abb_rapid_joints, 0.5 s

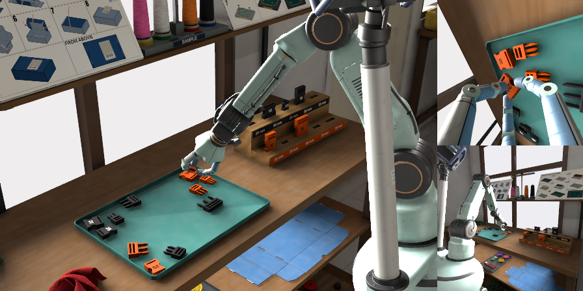R joints -19 18 117 -98 12 -26, 527 147 75, 59 4 -80, -60 68 -41, 21, tips 0 -14 143, 19 6 146, -20 6 146. Torso joints 162. Base. Camera -492 1137 879, 61 -65 -46, -73 -68 -1
MoveAbsJ [-18.9,17.6,117.4,-97.5,11.6,-26.3], vmax, fine, tool0;
g_MoveTo 20.7;
Set_thumb [0.0,-14.2,143.4];
Set_index [19.4,6.0,145.7];
Set_middle [-19.6,6.1,145.7];
Set_torso [162.4];
Set_base [0.0,0.0,0.0];

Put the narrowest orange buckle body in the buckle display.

MoveAbsJ [-5.8,9.6,126.8,-87.9,1.1,-10.5], vmax, fine, tool0;
g_MoveTo 5.9;
Set_thumb [0.0,-13.9,143.5];
Set_index [7.5,4.5,141.8];
Set_middle [-7.7,4.6,141.8];
Set_base [-0.1,0.2,0.0];
